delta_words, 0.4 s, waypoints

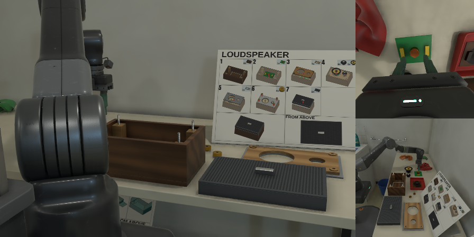R -271 308 1256, 0 100 0, 95 0 -32, 46. Base. Camera 381, 0 26 97, 100 1 0

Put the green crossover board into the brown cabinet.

R down 50 away 1 B500500500
